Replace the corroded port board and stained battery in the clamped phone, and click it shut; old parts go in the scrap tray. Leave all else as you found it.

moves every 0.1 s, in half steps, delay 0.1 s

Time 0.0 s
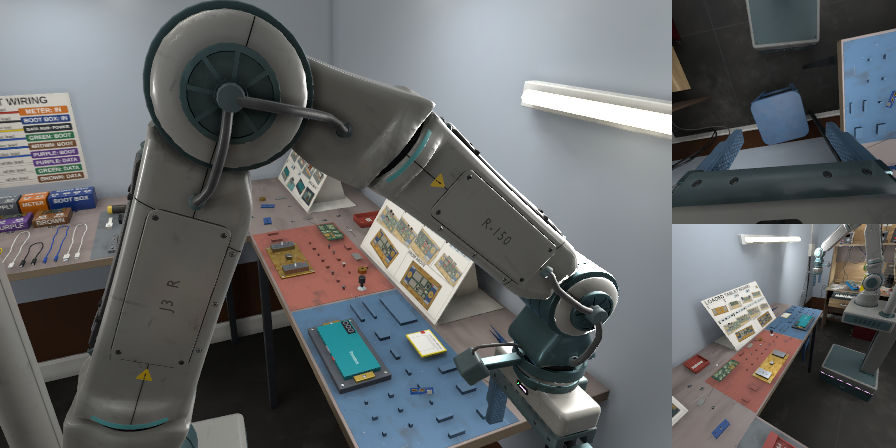C524 R556618344500600500472500596110e485509329

hold
B500500502
B500500506
B499500513
B499500521
B498500528
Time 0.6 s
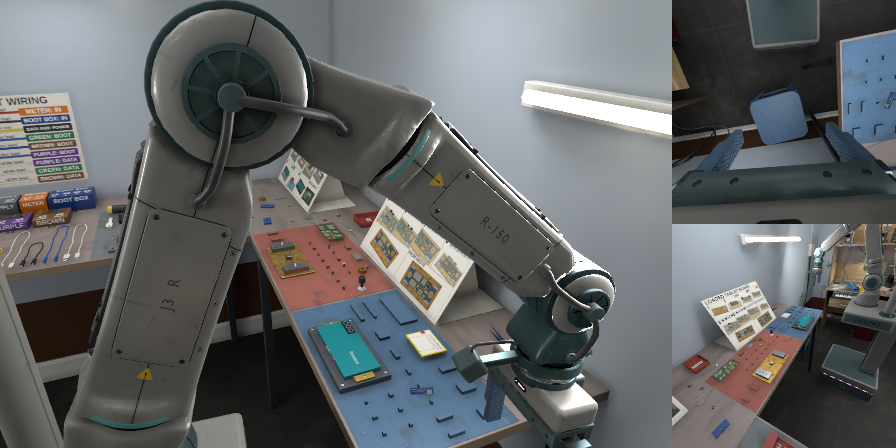C524 R556618346500600500471500596110e485509329

R499500502 B498500534
B498500540
B498500546
B497500551
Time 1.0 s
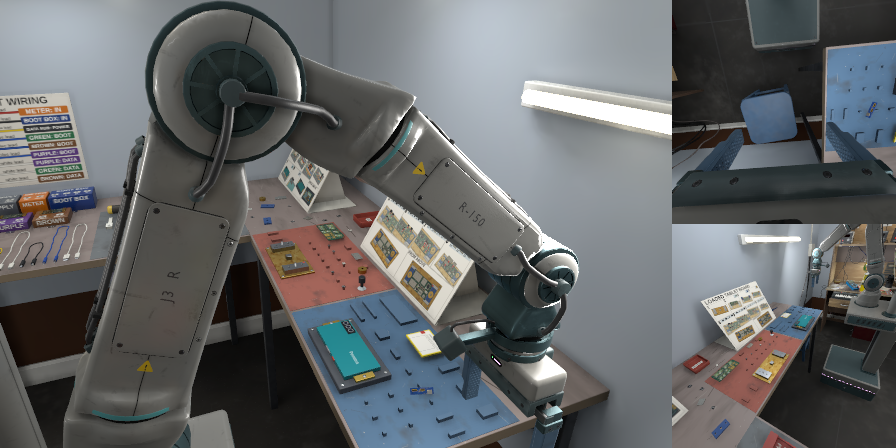C524 R552618357500600500462500592110e483509333

B497500556
B497500561
B497500566
R499500502 B496500571
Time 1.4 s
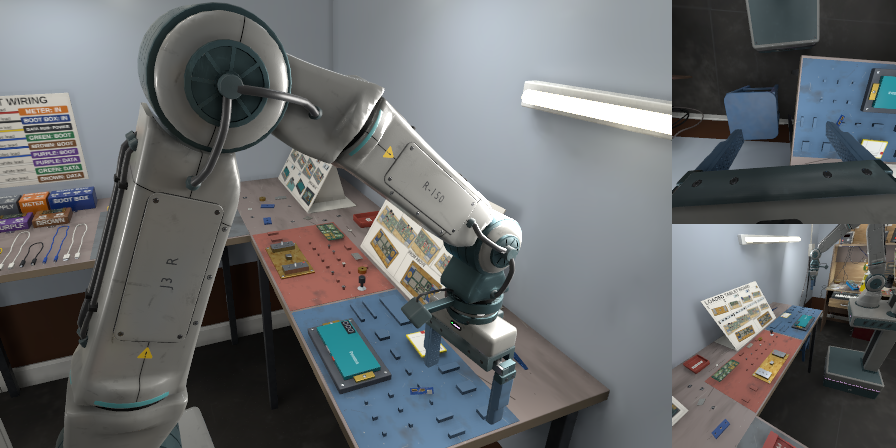C524 R542618377500600500445500584110e477509342

B496500575
B496500578
B496500580
B495500583
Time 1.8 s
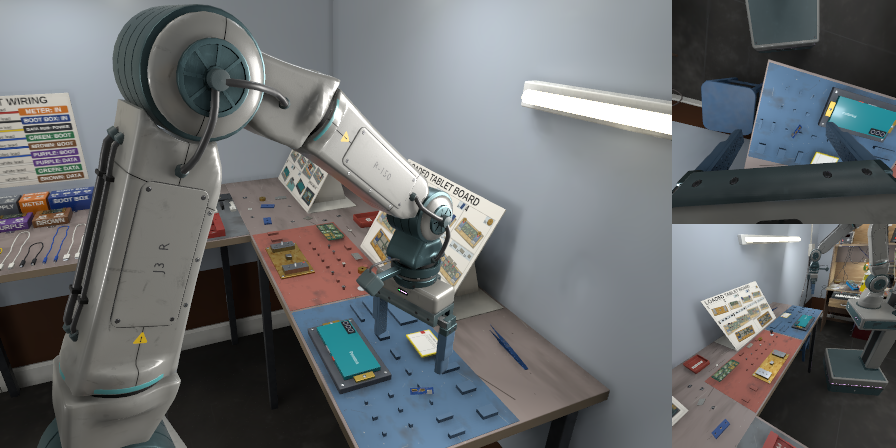C524 R527618395500600500430500572110e471509348

B495500586
B495500588
B496500588
B495500588
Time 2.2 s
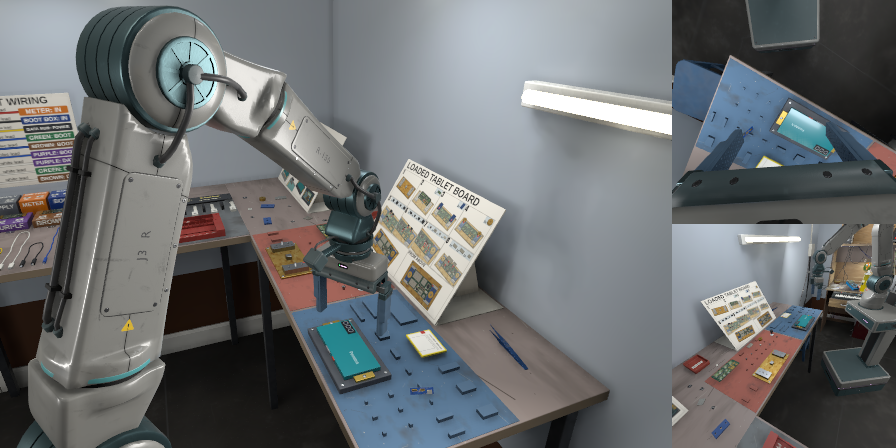C524 R504618414500600500415500552110e462509354

B495500588
B495500588
B496500587
B496500585
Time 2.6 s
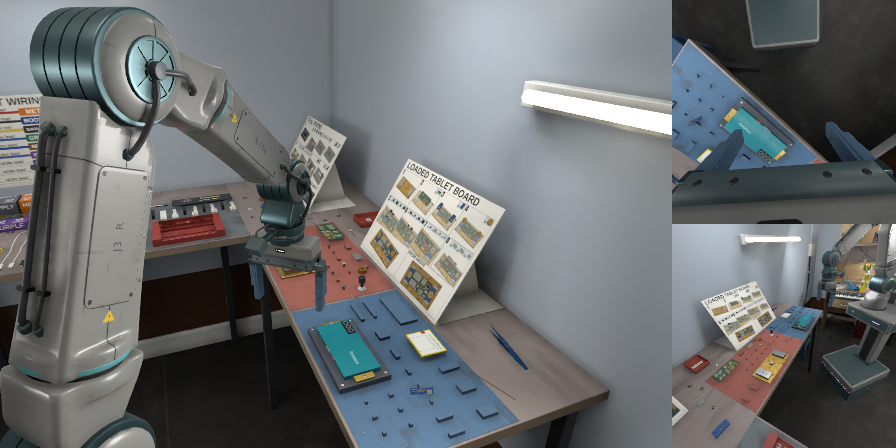C524 R472618428500600500403500526110e447509359

B495500582
B495500579
B496500576
B496500573
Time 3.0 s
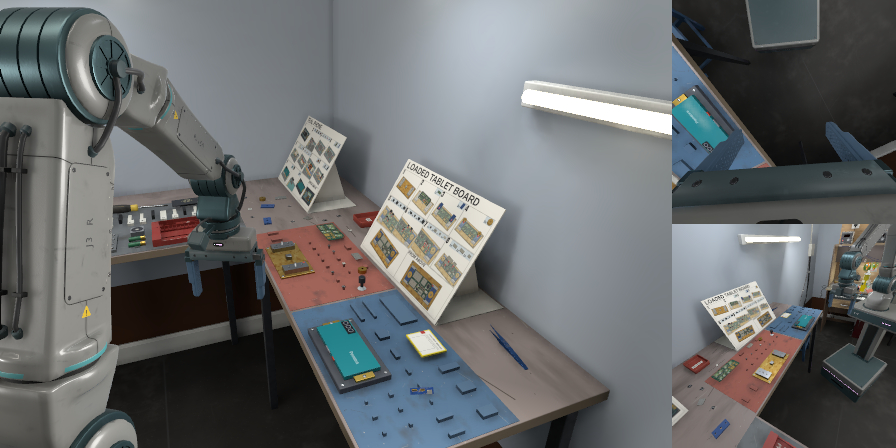C524 R444618432500600500400500502110e436509359

B496500568
B496500564
B497500559
B497500553
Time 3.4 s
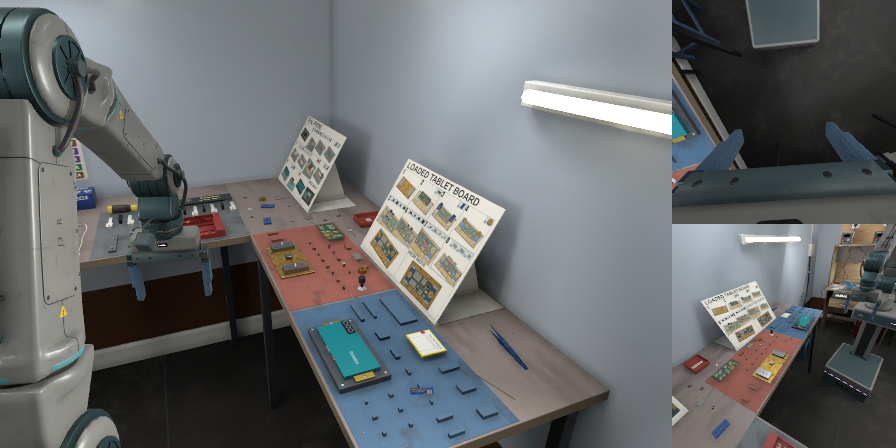C524 R423618430500600500401500485110e429509358

R502500501 B497500547
B497500541
B498500535
B499500528
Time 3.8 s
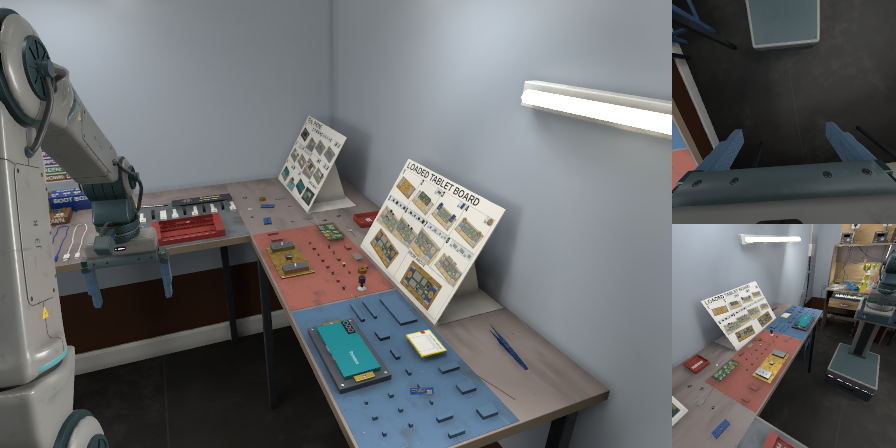C524 R406618427500600500404500471110e423509355

B499500522
B499500515
R503500499 B499500509
R502500501 B501500503
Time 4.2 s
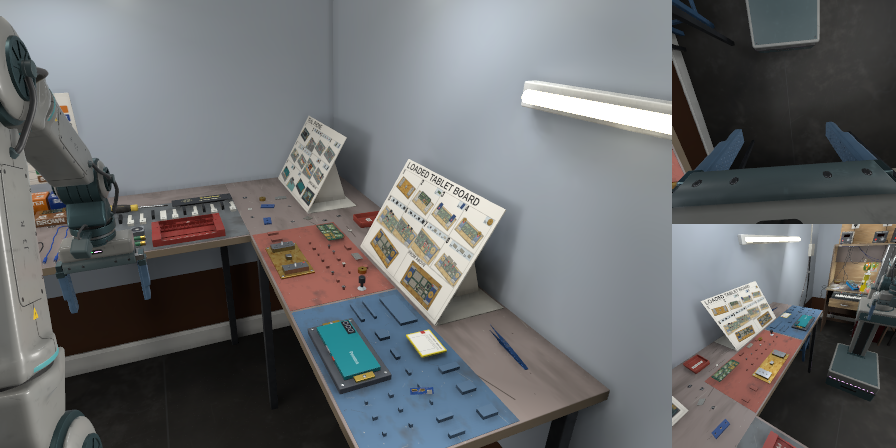C524 R398618424500600500407500464110e420509354

B505500498
B512500494
B519500490
B526499486
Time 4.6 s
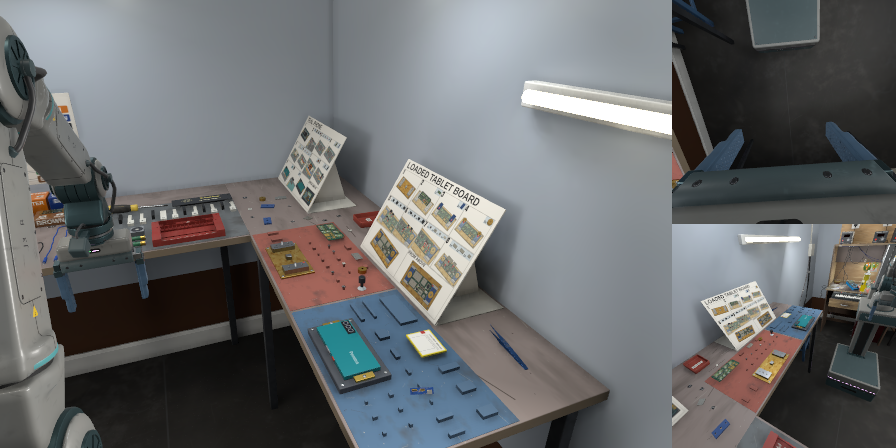C524 R397618426500600500407500464110e419509356

B533499482
B540499480
B546499480
R502500501 B551499477
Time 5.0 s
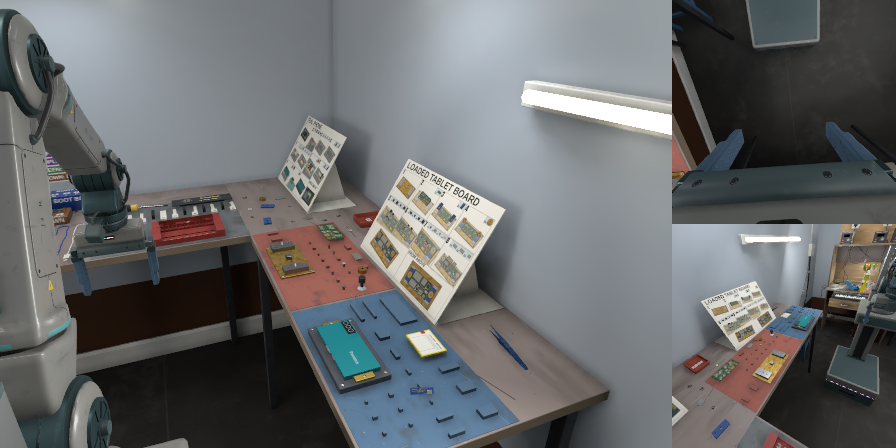C524 R398618443500600500405500469110e415509374

R502500501 B555498475
B560498474
B564498473
B568498473
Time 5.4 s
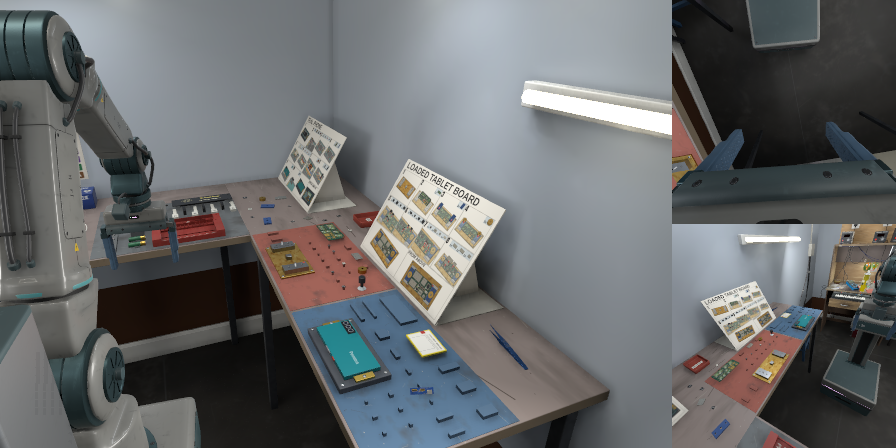C524 R400618464500600500403500475110e413509392

B571498470
B572498469
B573498468
B574497468
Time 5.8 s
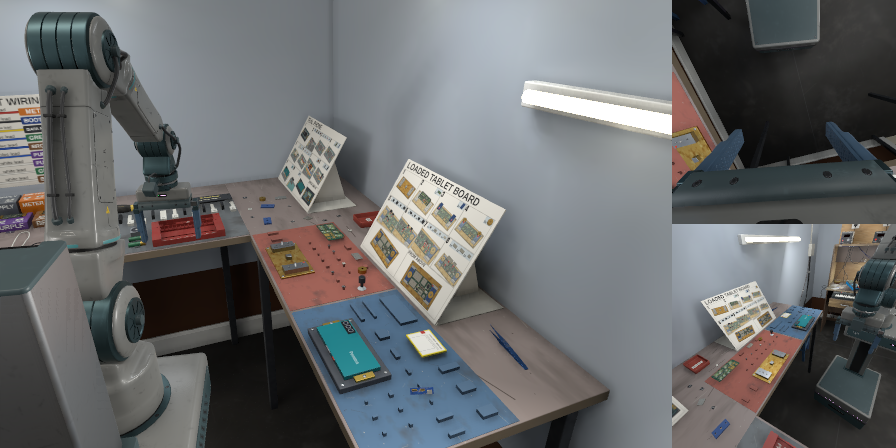C524 R405618495500600500401500484110e411509422

B574498468
B573498470
B572498470
B569498469
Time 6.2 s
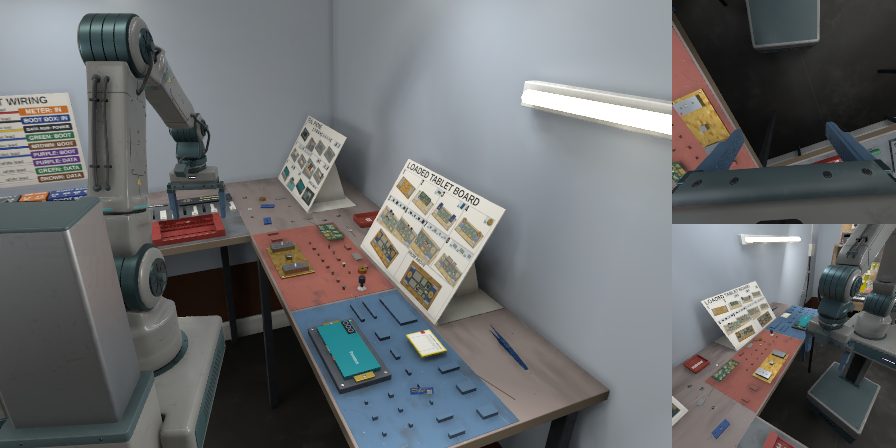C524 R414618531500600500400500494110e413509461

B566498471
B562498474
B558498476
B554499478
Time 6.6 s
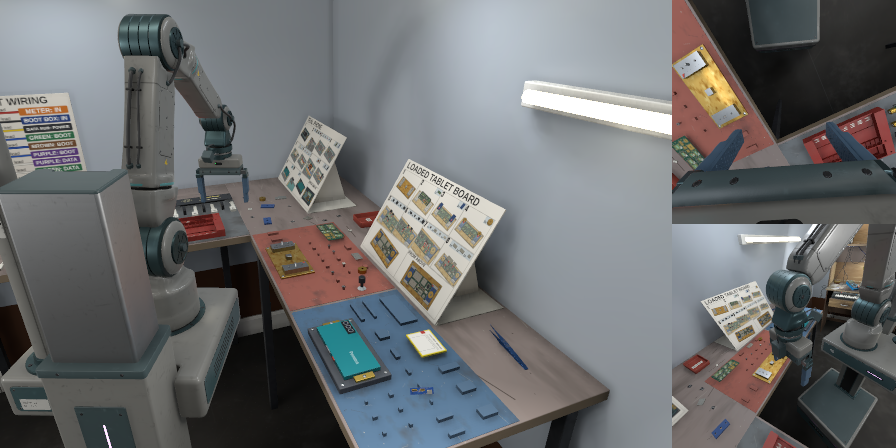C524 R423618555500600500400500502110e416509482

B549499480
B543499482
B536499484
B530499488
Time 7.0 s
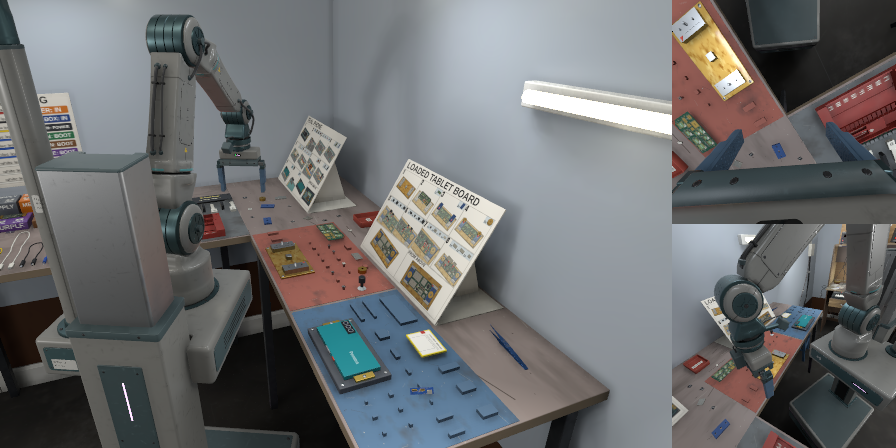C524 R432618575500600500400500508110e420509503

B523499491
B516499494
B509500497
hold
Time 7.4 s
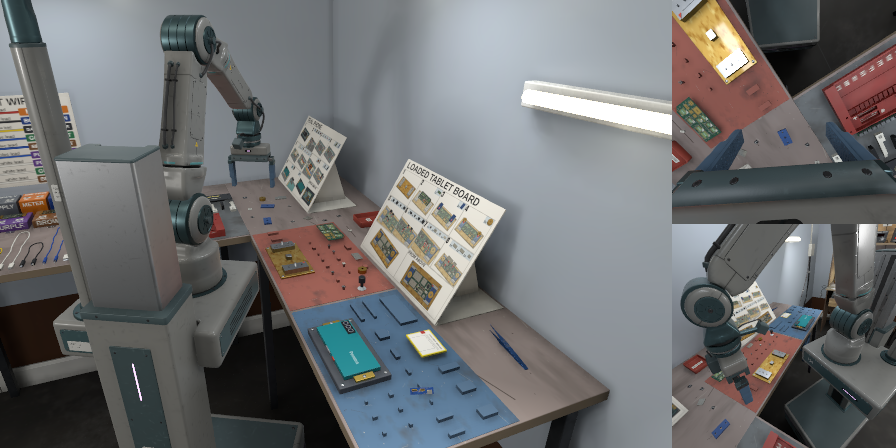C524 R436618585500600500401500511110e423509513

hold
hold
hold
hold
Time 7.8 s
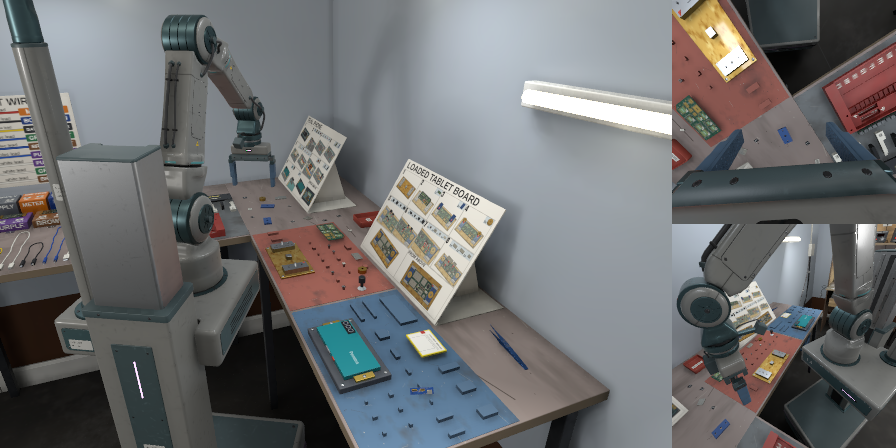C524 R437618586500600500401500511110e423509514

R520500480 B500500500
R541500460
R561500440500496500500
R571500431500492500500
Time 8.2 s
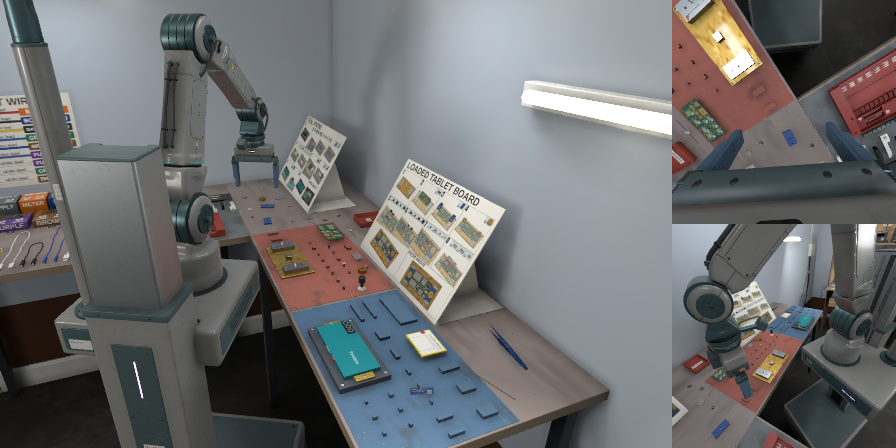C524 R441618582500600500401500512110e424509511

R578500425500492500500
R578500425500490500500
R578500425500488500500
R578500425498488499500
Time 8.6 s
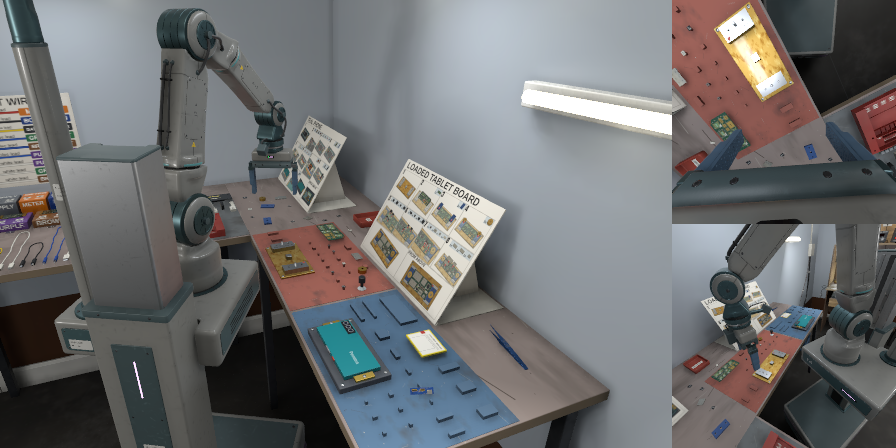C524 R457618567500600501400500505110e426506503

R578500425498488499500
R576500424500488500500
R578500425500490500500
R578500425498490499460
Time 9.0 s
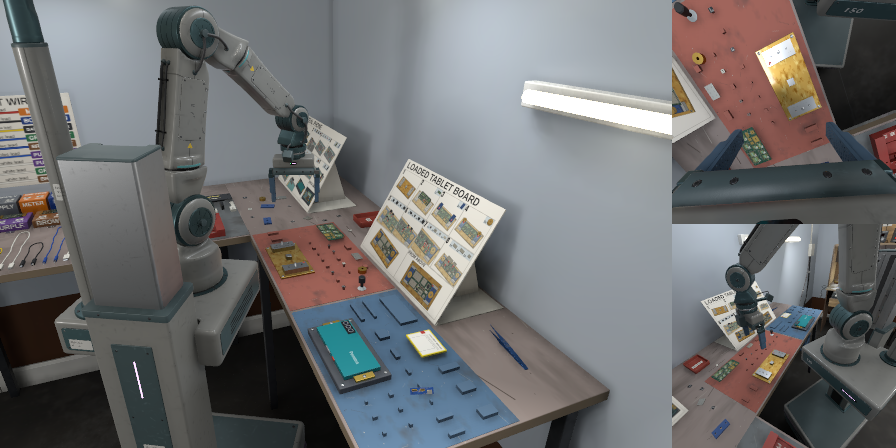C524 R474618551500600501400500496110e428506497

R578500425498488499460
R578500425500488500460
R578500425501488498460
R578500425499488497468
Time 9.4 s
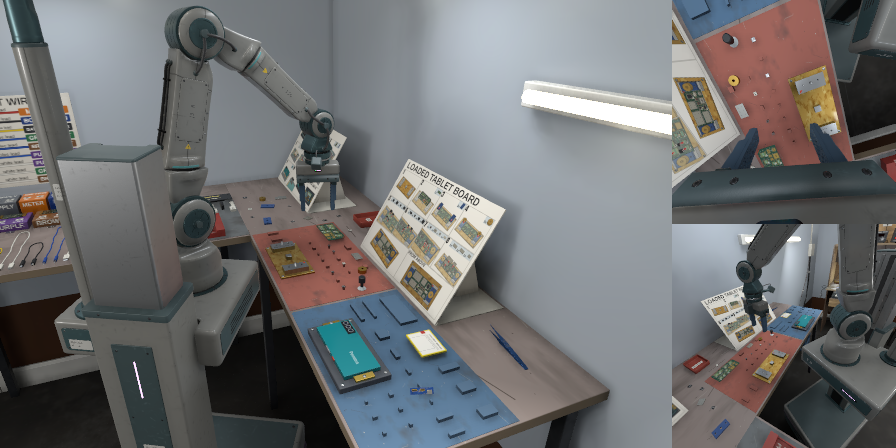C524 R491618535499600500401499488068e432506496

R578502425498490499500
R577510427500490500500
R573528431500488500500
R565548437498488499500
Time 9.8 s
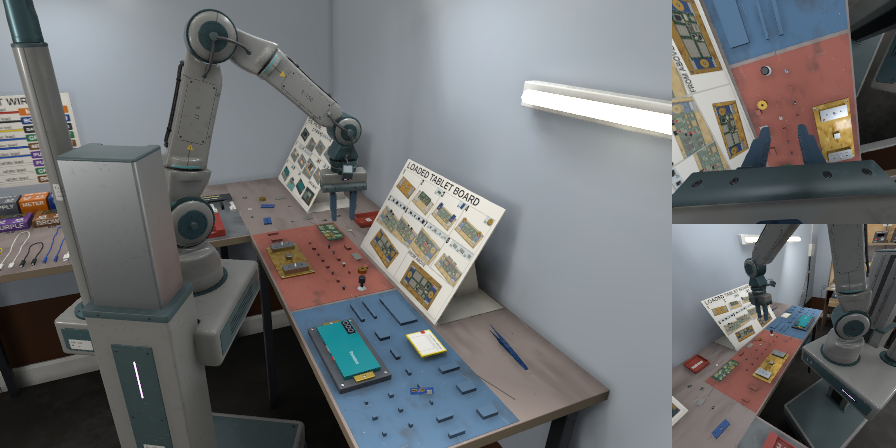C524 R508619519499600500402500480036e440508497

R551570451499488497500
R534584468501488498500
R517582483500488500500
R507570494500490500500
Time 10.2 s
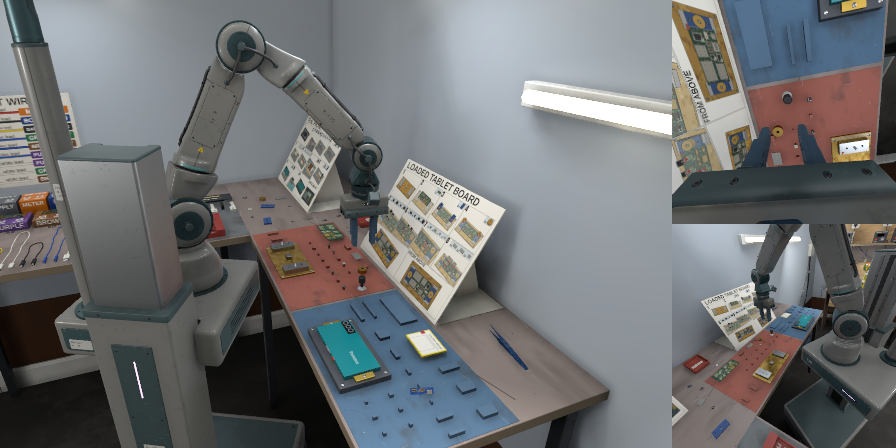C524 R519632508500600500404500471036e455514500

R503550499501492498500
R500530500
R500514500498498499500
hold
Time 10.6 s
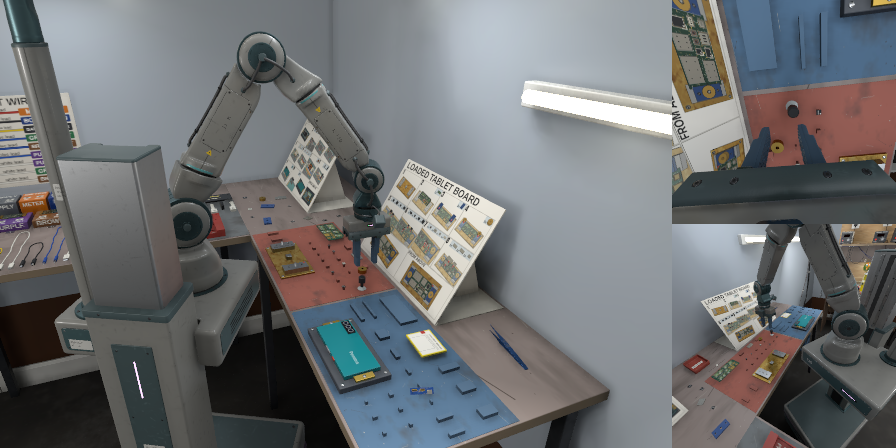C524 R520644508500600500406500465036e463518502

hold
hold
R493506485
R487516473
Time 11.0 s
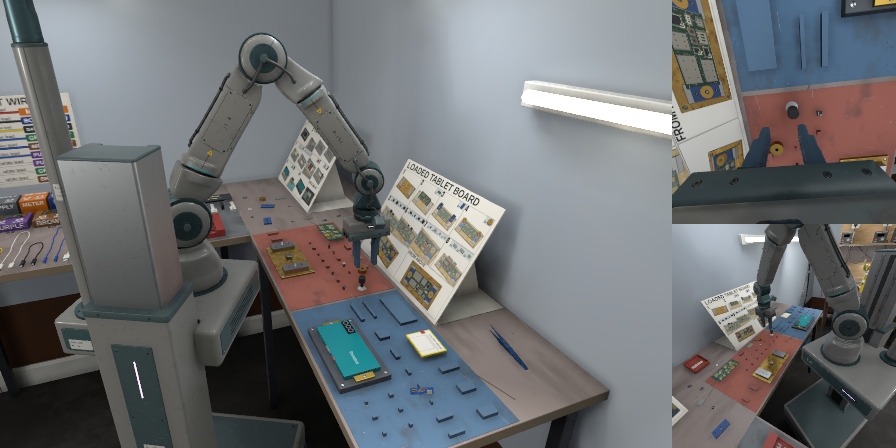C524 R520644508500600500406500465036e463519502

R488534474
R493552485
R497550492
R499536497
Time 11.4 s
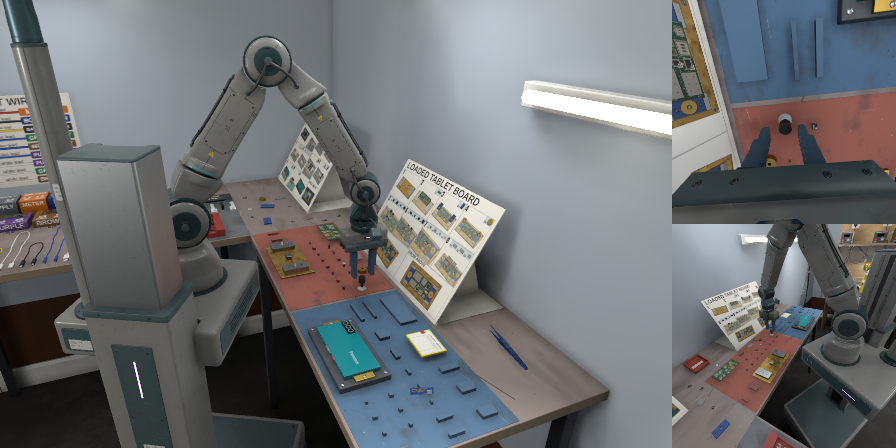C524 R518651503500600500406500465036e467521501

R498518499501500498500
R500506500
hold
R500500500500500500464
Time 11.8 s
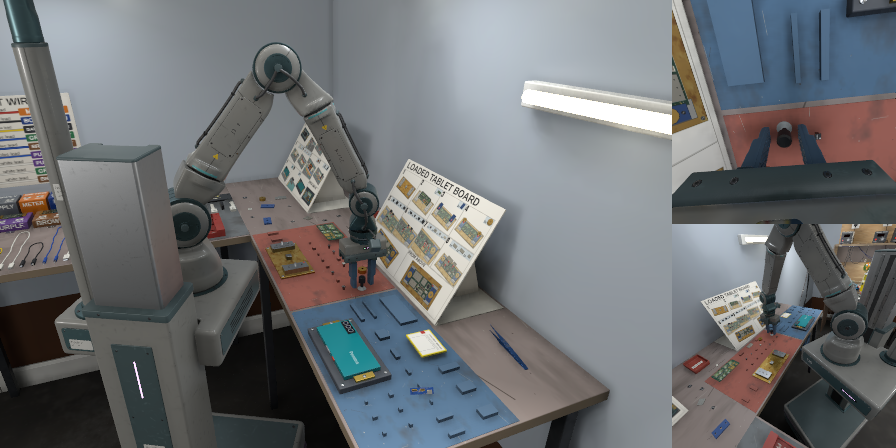C524 R518656502500600500406500465036e470523501

hold
hold
hold
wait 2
R499472497
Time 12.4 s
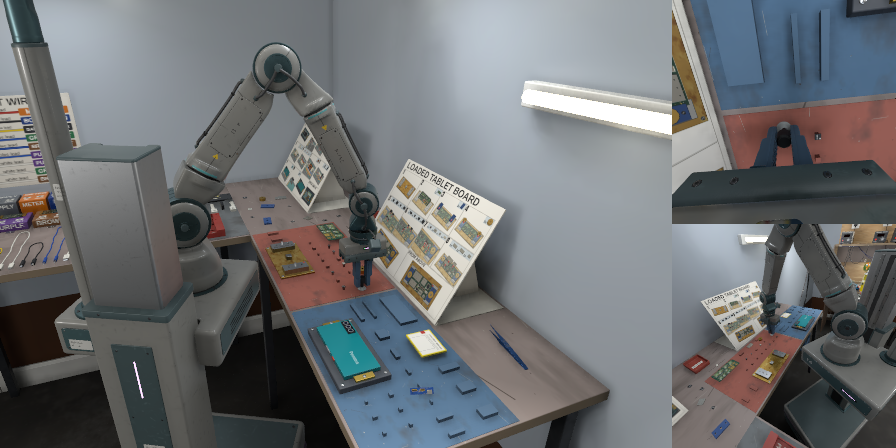C524 R518656502500600500406500465017e470523501

R497444490
R491430462
R482436433
R478458410
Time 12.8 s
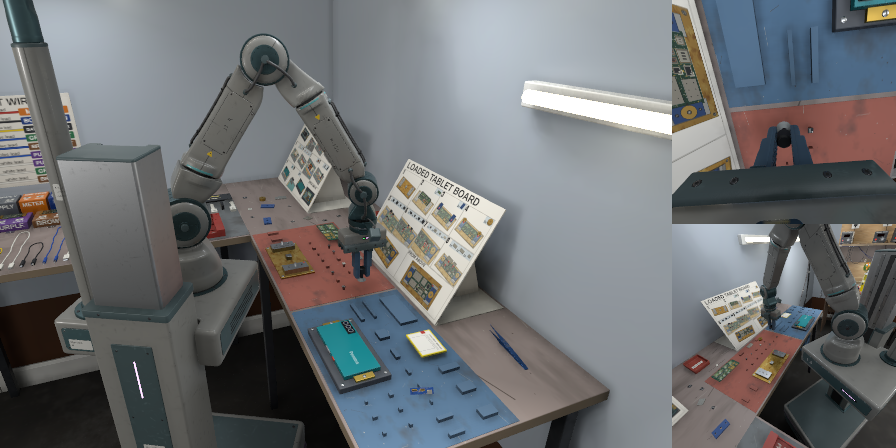C524 R517647499501600500406501465017e463518498

R474480398
R475494392
R475500392
R475502392
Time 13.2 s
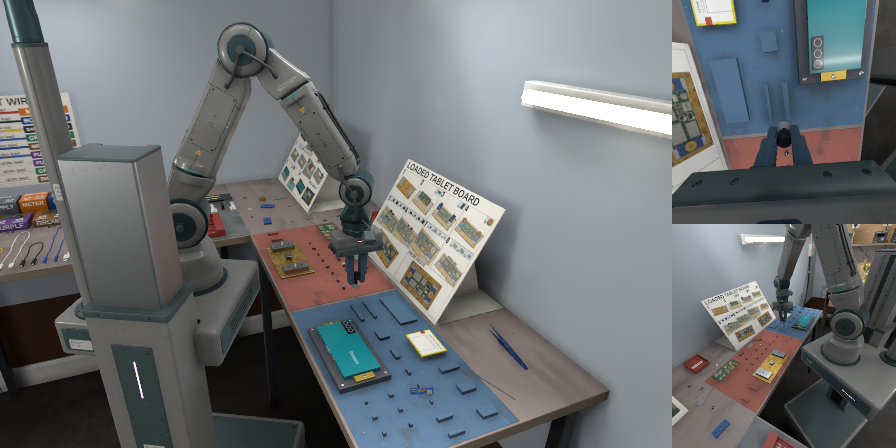C524 R512641478500600500406500465017e457513488

R474500394
R474500394
R474502398
R480508413
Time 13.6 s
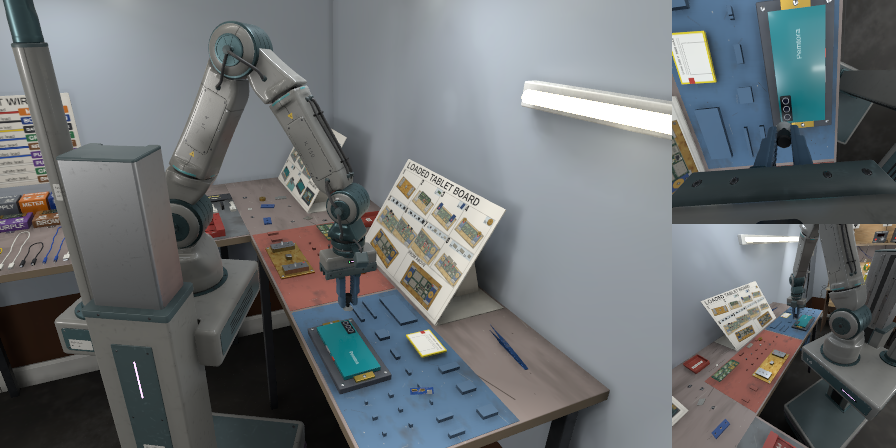C524 R507641455500600500406500465017e457513478

R484512430
R487514455
R493514474500500500500
R497510490
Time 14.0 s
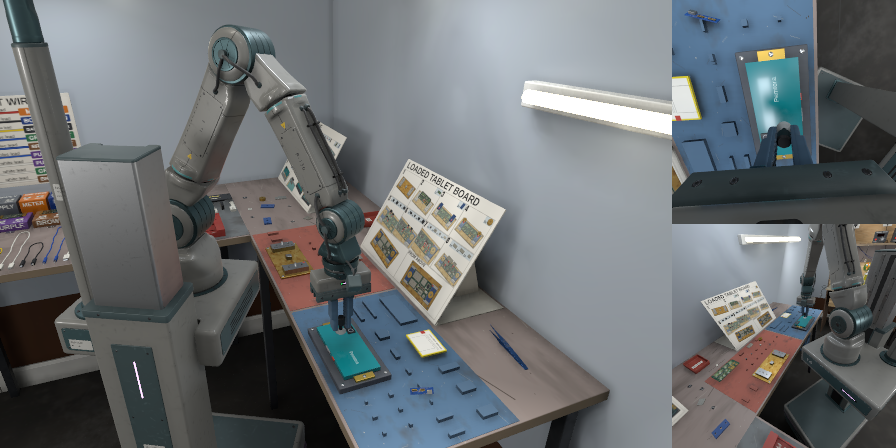C524 R504643440500600500406500465017e459515471

hold
hold
hold
hold
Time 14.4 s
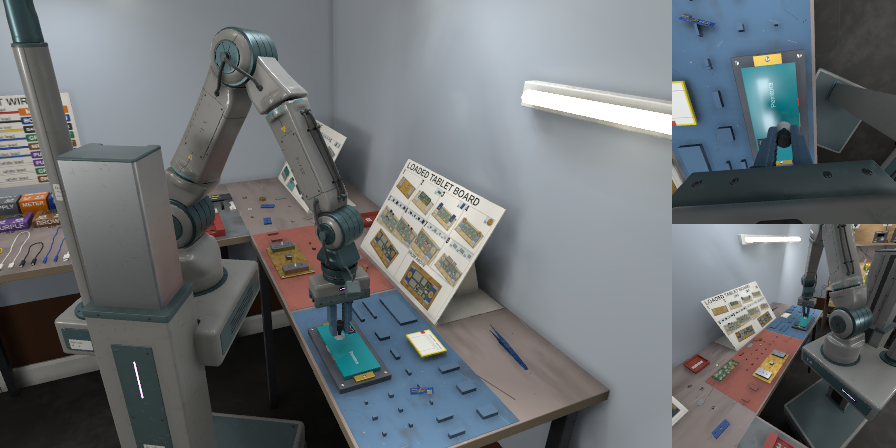C524 R503645439500600500406500465017e460515469

R504518495
R508534490500498500500
R507530492
R503516497500498500500
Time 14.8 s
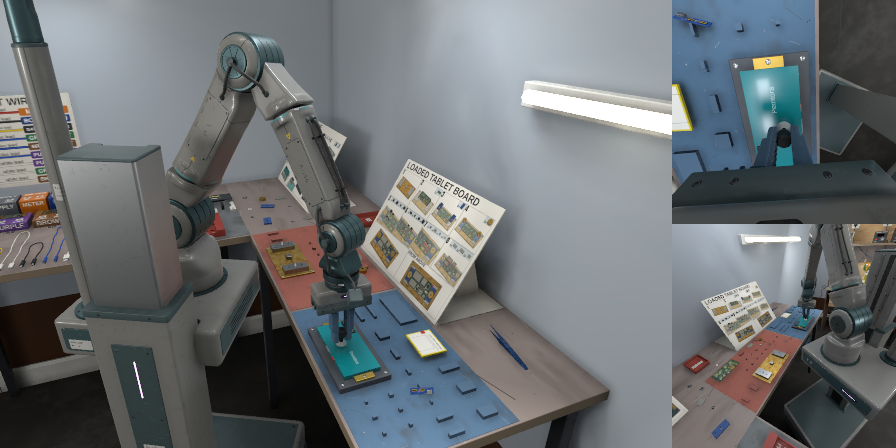C524 R505649437500600500407500464017e463517468

R499508502
R500508500
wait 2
R500504500
R500500500
R500496500
R500492500
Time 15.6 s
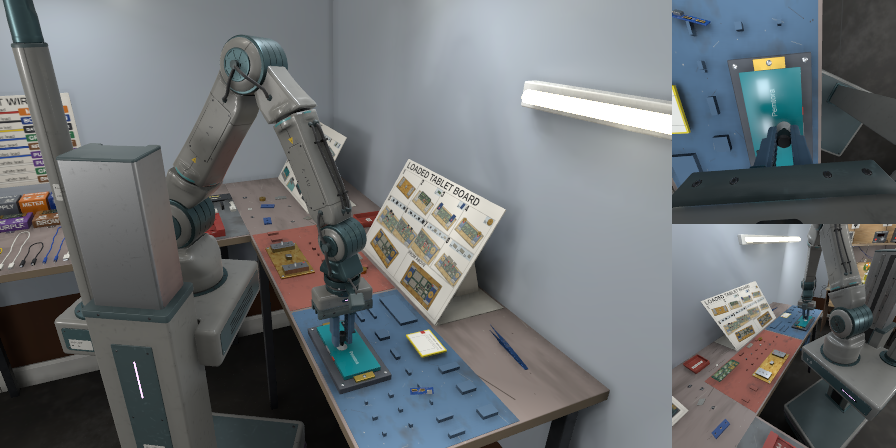C524 R505650437500600500407500463017e465519467

R500486500
R501482503
R506478507
R512474509
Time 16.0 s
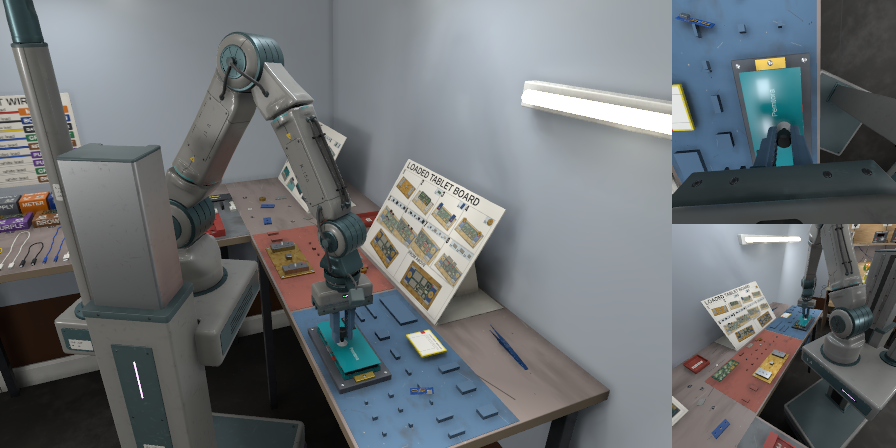C524 R505647438500600500407500463017e463517468

R510482508
hold
hold
hold
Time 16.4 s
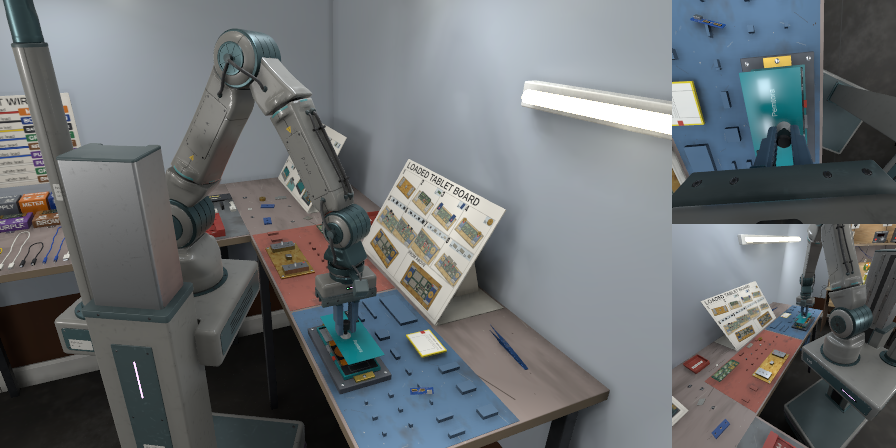C524 R507644439500600500407500463017e461516470

R519500524
R539500549e518506531
R558500571
R568500581
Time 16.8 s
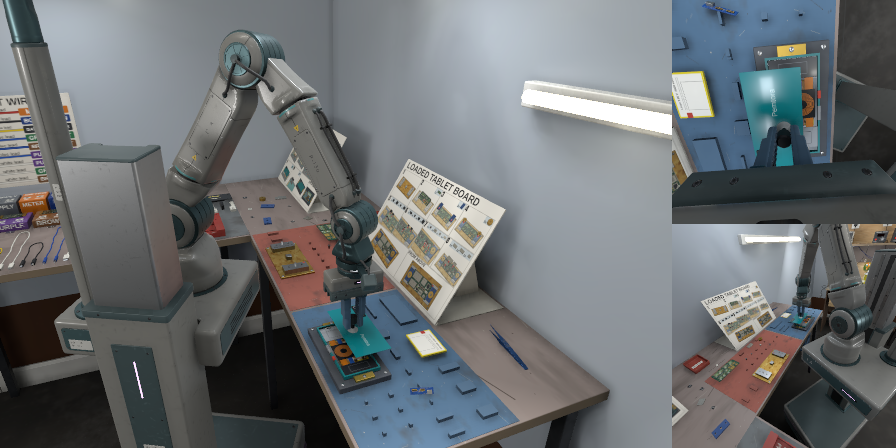C524 R512645446500600500407500464017e463517472

R572500587
R573502590
R574512588
R567522583
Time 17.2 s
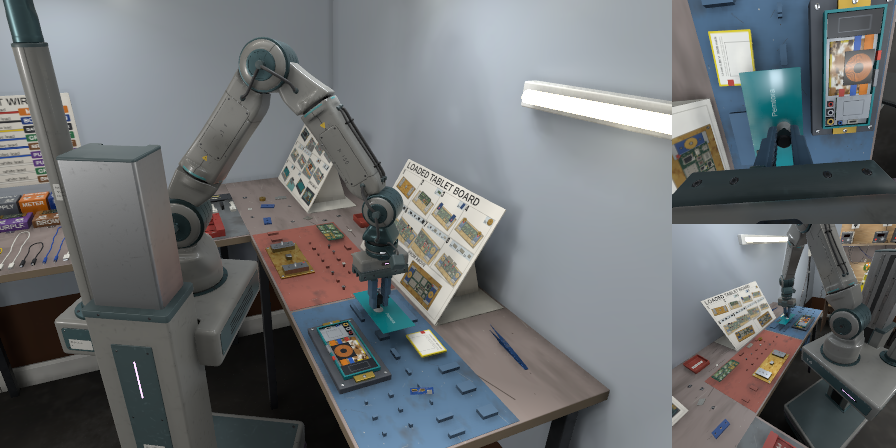C524 R527645465500600500407500463017e470520482

R548536559
R526544533
R508534512
R503518503500500500500
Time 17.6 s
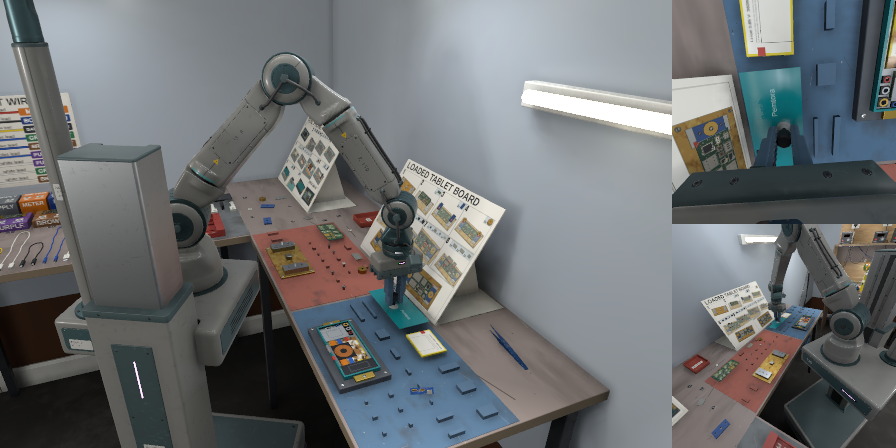C524 R535653476500600500407500463017e478527488

R500506500496500509500
R503502499492500521500
R503502499490500526500
R502506501490500526500
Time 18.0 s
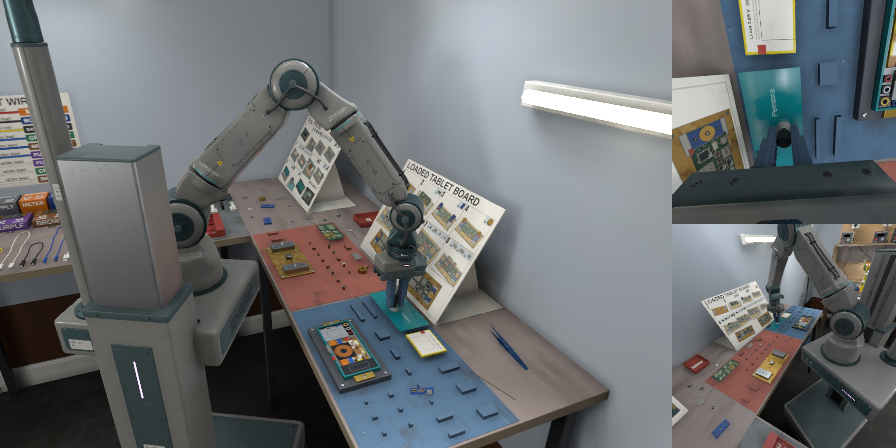C524 R536654476491600497407490464017e482530490

R500508500494500517500
R500512500497500507500
hold
R498508499
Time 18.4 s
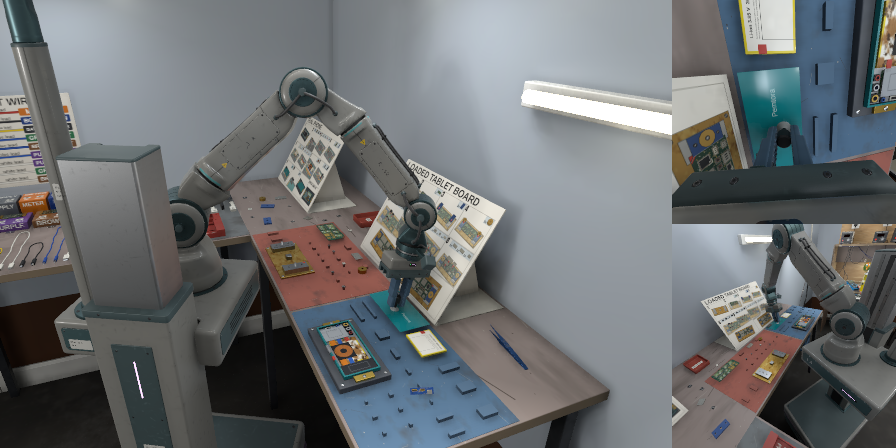C524 R536654476481598493409480464017e486535493

R498502499
R497492501501500498500
R491478512505500487500e469468503
R488468521507500475500
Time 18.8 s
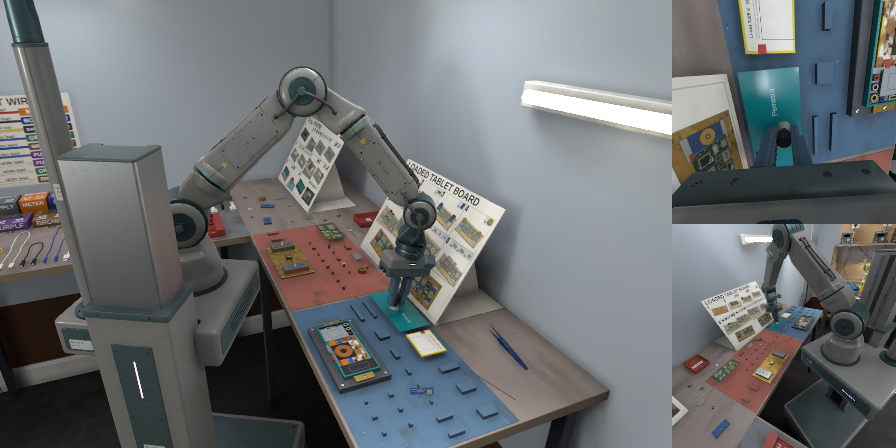C524 R536653476483598494408481464017e485534493

R490474515506500479500
R496490505
hold
hold
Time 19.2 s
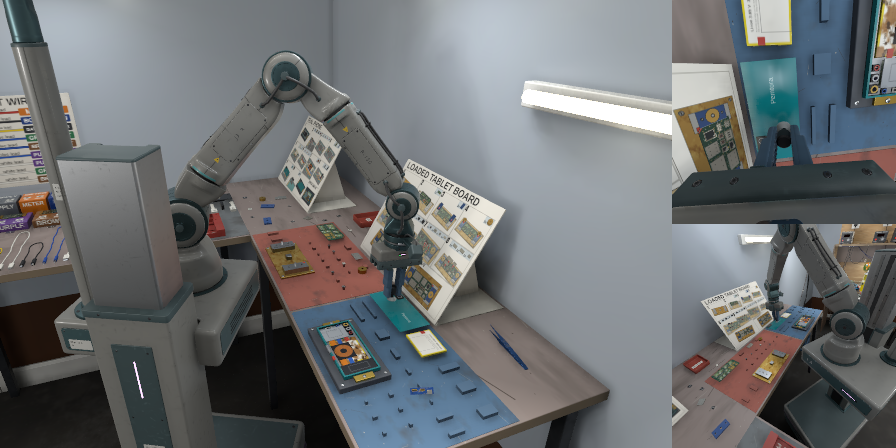C524 R534649479494600497407493464017e477527493

R491488484
R483478461
R471478436503500499500
R463486417
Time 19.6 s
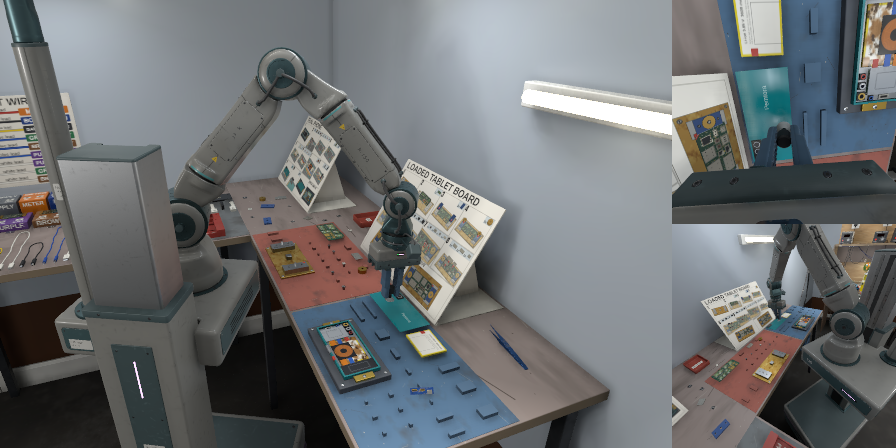C524 R531646471494600498407494464017e475524489

R458496407501500498500
R458500407501500496500
R458500409
R458498407501500498500
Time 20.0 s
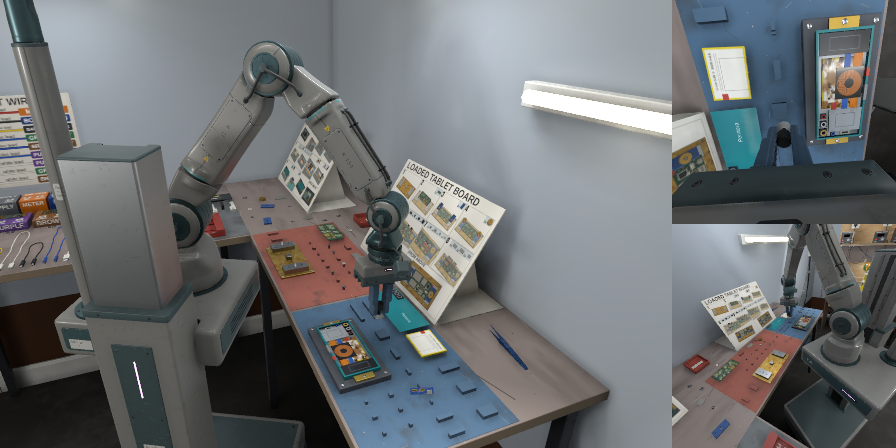C524 R524645454496600499407496464017e472522481

R458500409499500497500
R458502409499500497500
R459506410501500496500
R462510415
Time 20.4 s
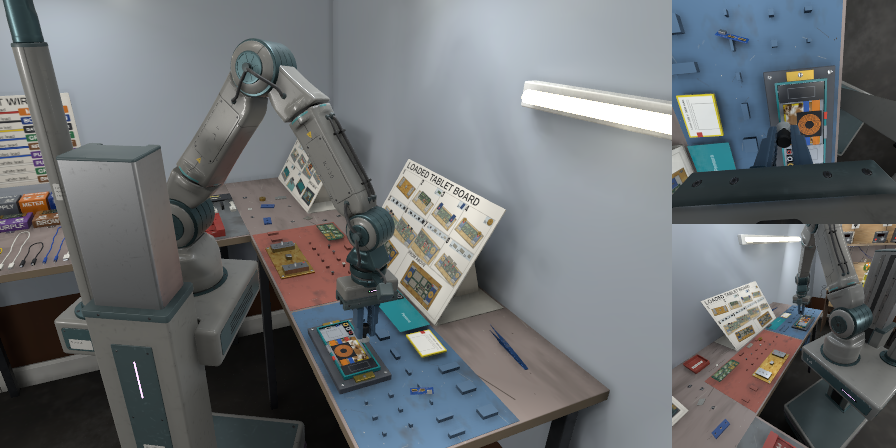C524 R514646432499600500407498463017e468521467

R473522436501500498500
R484528464
R493524485
R498514495
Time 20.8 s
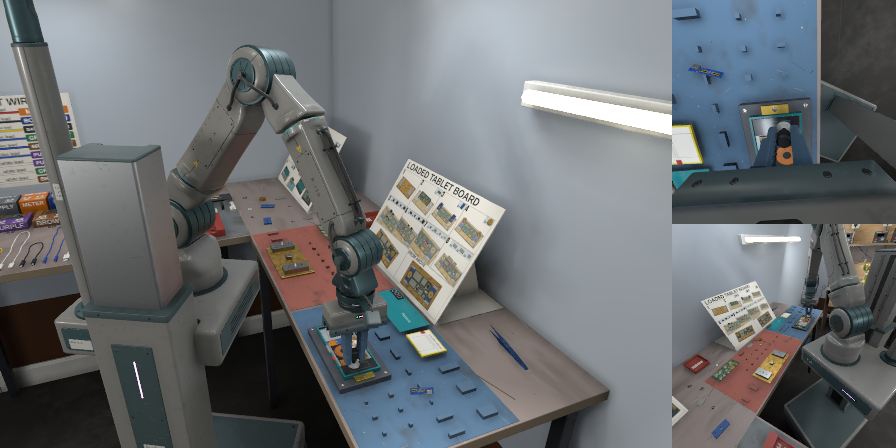C524 R510650422499600500407499463017e469523460

R500508500
R500508500e496502488
Re496502488
hold
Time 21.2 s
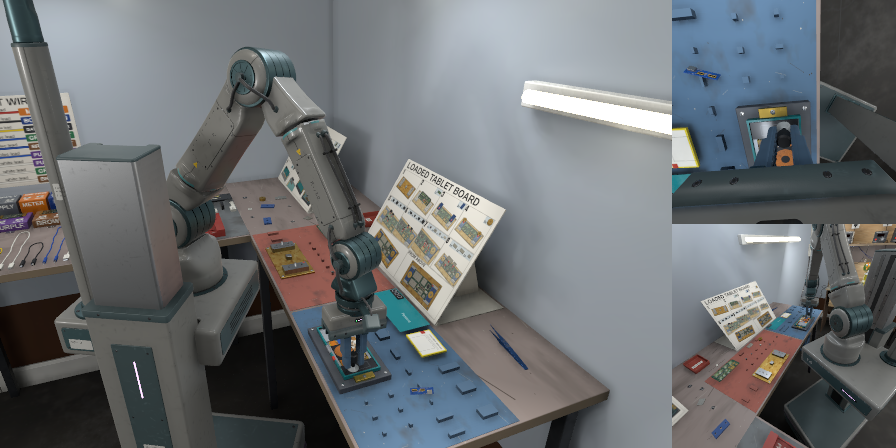C524 R510651422499600500407499463017e469523459

hold
R500504500
R500500500
R500496500
R500492500
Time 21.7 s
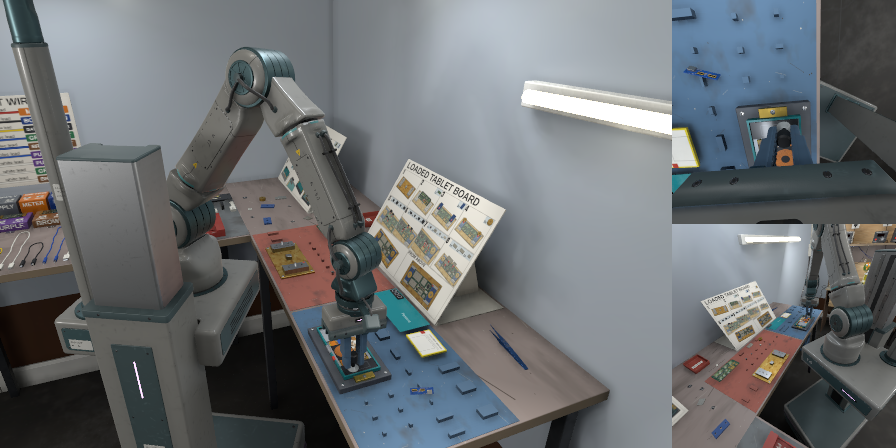C524 R510651422499600500407499463017e469523458

R500488500
R501486503
R508478507
R513474511
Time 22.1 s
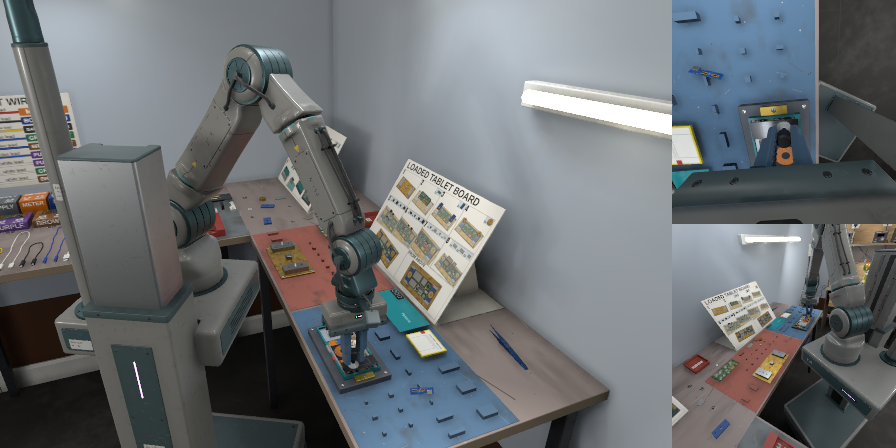C524 R510647423499600500407499463017e467522460

R510482508
hold
hold
R500500500501500498500
